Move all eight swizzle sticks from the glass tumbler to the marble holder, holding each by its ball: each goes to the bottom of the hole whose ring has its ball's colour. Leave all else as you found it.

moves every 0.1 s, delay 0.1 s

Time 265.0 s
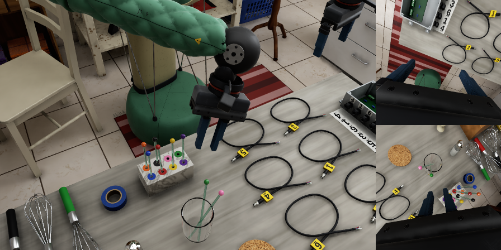C548 R515642357471588462406466493024e419571436 L604636447500600500422500437110e646597566

R529509473491491515500
R522509476492492513500e553513495
R512510482494495509500e536520495
R504507491497497505500e522517496
L498500501
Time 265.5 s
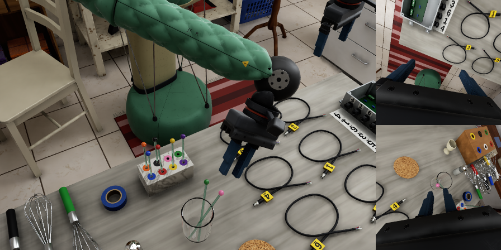C548 R525647346460576450416447487024e437575433 L605636447500600500422500437110e646597567

R500499501
hold
R500502500
R494513493
R488522486 L500500501
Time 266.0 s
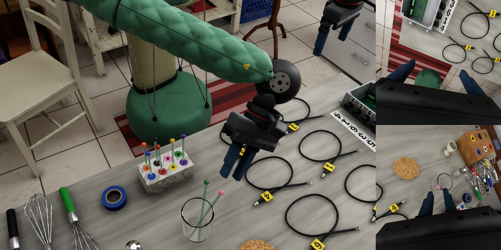C548 R524648344460576449416447487024e437577433 L604636448500600500422500437110e646597566

R488522486 L500500501
R492515491500500500476
R495507496
R497503499
hold
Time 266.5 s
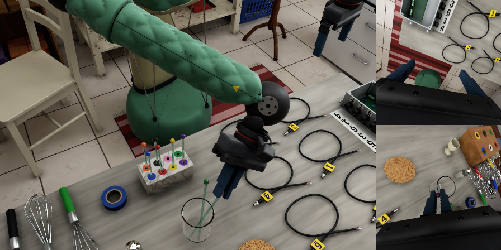C548 R520656339460576449416447487010e436581432 L604635448500600500422500437110e646597567

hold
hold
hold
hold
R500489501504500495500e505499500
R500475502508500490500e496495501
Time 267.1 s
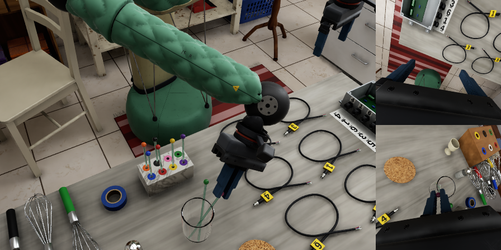C548 R520655339460577450416447487010e436580432 L604636447500600500422500437110e646597566

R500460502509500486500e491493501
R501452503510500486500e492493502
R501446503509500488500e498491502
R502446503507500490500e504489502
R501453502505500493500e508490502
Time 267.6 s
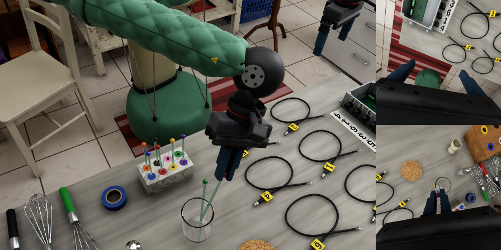C548 R520632340480591463406471480010e427574434 L604635448500600500422500437110e646597567

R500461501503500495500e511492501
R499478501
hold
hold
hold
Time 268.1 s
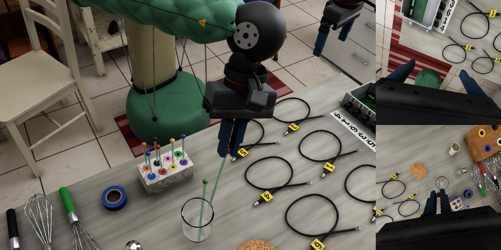C548 R520619340486593467405478479010e426570435 L604635447500600500422500437110e646597566

R492488512503501498500
R483477522506501496500
R473472532508500494500
R468476538509500493500e464499506 L499499502
R464484542510501492500e458503507
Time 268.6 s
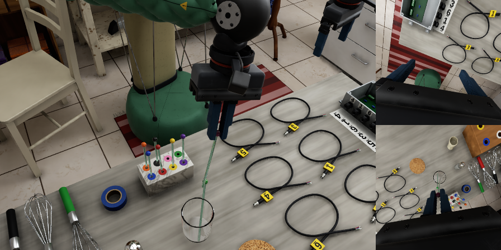C548 R512610349492596475403486478010e410569438 L604635448500600500422500437110e646597567

R463494544510501493500e457509508 L500501501
R462501544509500494500e456514509
R463504543508500495500e458516510
R470519535506500497500e467518508 L501500501
R479535526e477519505 L501500502
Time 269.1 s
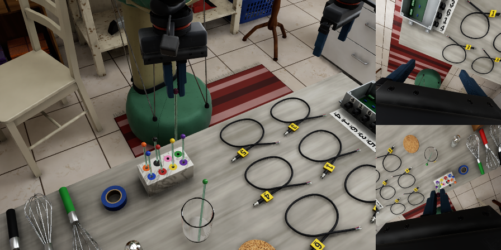C548 R494609371504599488403501478010e383577445 L604635447500600500422500437110e646597567

R489542515e489516501
R497538506e499512498
R500523502e504506497
R500508502
hold
